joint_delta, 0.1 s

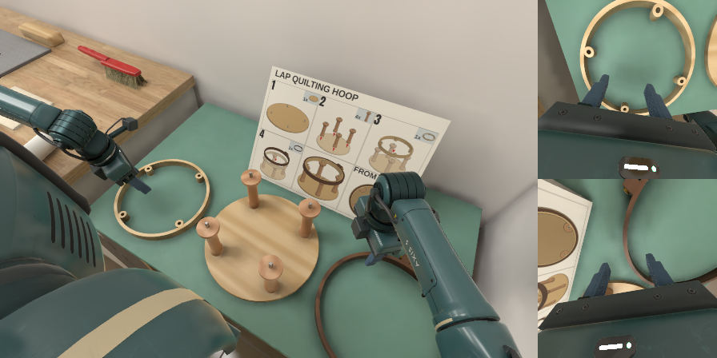R joints 44 55 -60 94 -115 82 83, 446 -323 75, 0 1 -100, -76 -65 -1, 62. L joints 71 66 -110 132 -135 62 58, 325 228 90, 23 -8 -97, -35 -94 -1, 62. Torso joints 505. Base. Camera 121 -280 658, 52 31 -80, 50 -86 -1

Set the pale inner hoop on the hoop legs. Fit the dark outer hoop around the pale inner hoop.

R501500500501501502502500 L441567491520380516744500 B500500500
